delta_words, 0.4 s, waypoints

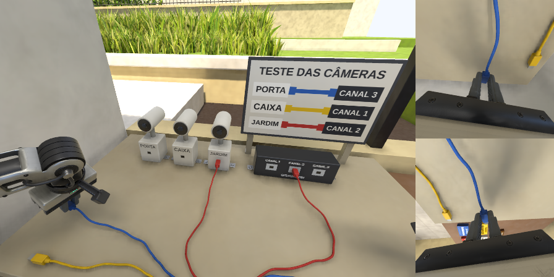R 496 380 177, 38 92 3, -7 0 100, 15. L -358 380 320, -43 88 23, -47 0 -88, 15. Base. Camera 443, 0 50 87, 100 0 0

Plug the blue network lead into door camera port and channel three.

R left 57 up 10 away 79 ccw 25 close 15 L right 47 up 11 away 68 cw 24 close 15 B500500500
